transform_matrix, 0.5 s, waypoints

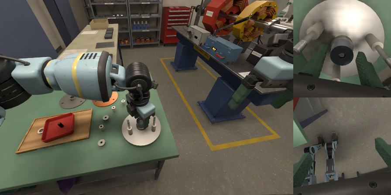R 376 -300 231, -1 0 -100, 0 -100 0, 110. L 444 12 64, 0 0 -100, -80 -60 1, 51. Base. Camera 189 -3 449, 71 -2 -70, -3 -100 0
right matrix: 1.000 0.000 -0.006 0.376 0.000 -1.000 0.000 -0.300 -0.006 0.000 -1.000 0.231; gripper: 0.110
left matrix: 0.598 -0.802 -0.004 0.444 -0.802 -0.598 -0.005 0.012 0.002 0.006 -1.000 0.064; gripper: 0.051
base: 0.000 0.000 0.000

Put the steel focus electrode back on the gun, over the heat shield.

right matrix: 1.000 0.000 -0.005 0.376 0.000 -1.000 0.000 -0.300 -0.005 0.000 -1.000 0.231
left matrix: 0.583 -0.812 -0.002 0.451 -0.812 -0.583 -0.006 0.026 0.004 0.005 -1.000 0.141; gripper: 0.048
